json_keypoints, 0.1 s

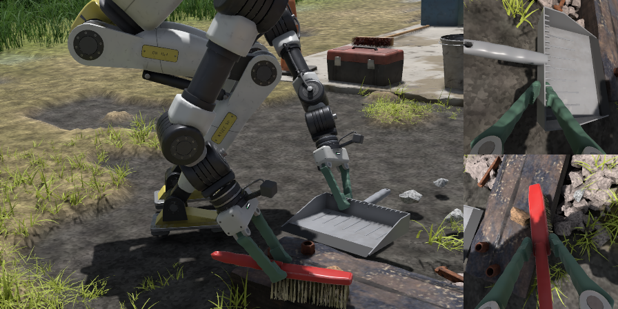R 177 -633 149, 52 -11 -85, -37 -92 -11, 35. L 422 -225 83, 13 -62 -77, -77 -55 32, 2. Camera 30 -1643 724, 6 95 -32, 99 -9 -6
{"right": {"points": [114.4, -619.4, 250.2, 187.3, -607.3, 151.7, 166.9, -658.2, 145.8]}, "left": {"points": [407.0, -150.9, 175.5, 413.8, -231.5, 86.1, 431.0, -219.1, 79.1]}}

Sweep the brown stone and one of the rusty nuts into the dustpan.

{"right": {"points": [125.0, -592.2, 247.8, 196.5, -584.9, 149.0, 179.6, -627.2, 144.3]}, "left": {"points": [400.7, -155.9, 177.3, 406.9, -237.2, 88.8, 422.4, -226.4, 82.2]}}
